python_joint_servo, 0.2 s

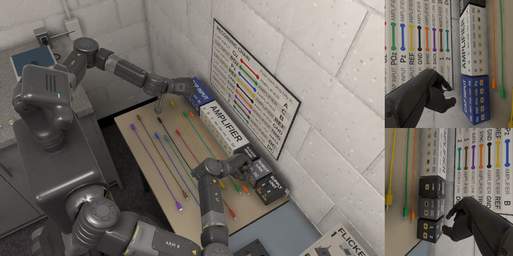R joints 59 42 -79 108 8 -68 24, 549 -186 138, 49 -51 -71, 76 64 7, 7, tips 15 31 124, 16 63 125, 6 43 74, -10 40 66, -22 39 59. L joints 76 56 -92 112 18 -59 26, 550 271 184, 49 52 -71, -77 64 -6, 8, tips 15 -30 125, 16 -63 125, 6 -44 75, -10 -40 66, -21 -39 60. Torso joints 353. Base. Camera 80 -592 1209, 30 52 -80, 87 -49 0
right.servo_j([1.033, 0.733, -1.380, 1.889, 0.140, -1.189, 0.411])
right.gripper.move(0.007)
right.move_thumb(0.015, 0.031, 0.124)
right.move_index(0.016, 0.063, 0.125)
right.move_middle(0.006, 0.043, 0.074)
right.move_ring(-0.010, 0.040, 0.066)
right.move_little(-0.022, 0.039, 0.059)
left.servo_j([1.324, 0.985, -1.611, 1.962, 0.311, -1.023, 0.461])
left.gripper.move(0.008)
left.move_thumb(0.015, -0.030, 0.125)
left.move_index(0.016, -0.063, 0.125)
left.move_middle(0.006, -0.044, 0.075)
left.move_ring(-0.010, -0.040, 0.066)
left.move_little(-0.021, -0.039, 0.060)
torso.move(0.353)
base.move(0.000, 0.000, 0.000)

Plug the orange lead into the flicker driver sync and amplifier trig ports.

right.servo_j([0.986, 0.720, -1.392, 1.851, 0.082, -1.153, 0.438])
right.move_index(0.015, 0.062, 0.125)
right.move_little(-0.021, 0.039, 0.060)
left.servo_j([1.244, 0.960, -1.618, 1.915, 0.213, -0.990, 0.517])
